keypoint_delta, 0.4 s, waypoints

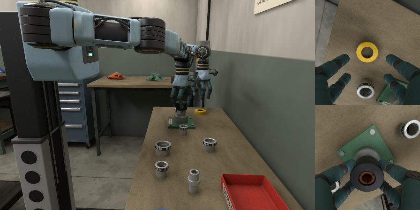R 108 253 906, 0 100 -1, -60 0 -80, 34, tips 19 -25 130, 19 24 131, -19 23 130, -19 -25 131. L 231 250 1068, 0 100 0, 33 0 -94, 58, tips 19 37 131, 19 -37 131, -19 -37 131, -19 37 131. Base. Camera 351, 0 27 96, 100 0 0

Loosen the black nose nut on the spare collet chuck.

R501500499519499492482500509t500496500i500505500m500504500r500496500 L500500500501499495498499504t500501500i500500500m500499500r500501500 B500500500
